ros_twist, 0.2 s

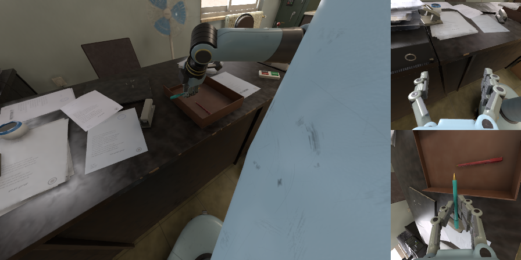R 380 -467 127, 44 -27 -85, -76 40 -52, 8. L 435 325 62, 55 -68 -49, -76 -65 6, 104. Camera 111 -69 420, 34 -58 -74, -87 -50 0

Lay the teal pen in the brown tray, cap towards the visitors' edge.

right_twist: {linear: {x: -0.017, y: -0.051, z: 0.001}, angular: {x: -0.71, y: 0.48, z: 1.24}}
right_gripper: {position: 0.000}
left_twist: {linear: {x: 0.000, y: 0.000, z: 0.000}, angular: {x: 0.00, y: 0.00, z: 0.00}}
left_gripper: {position: 0.104}
